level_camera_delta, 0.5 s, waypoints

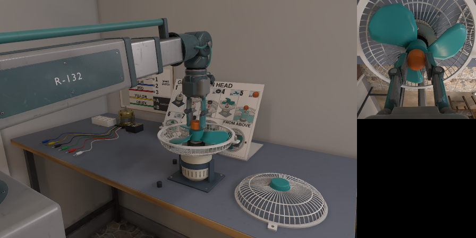R 49 222 747, 0 100 0, 86 0 -51, 30. Base. Camera 412, -1 27 96, 100 2 0

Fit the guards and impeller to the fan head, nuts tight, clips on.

R500500500500638500470
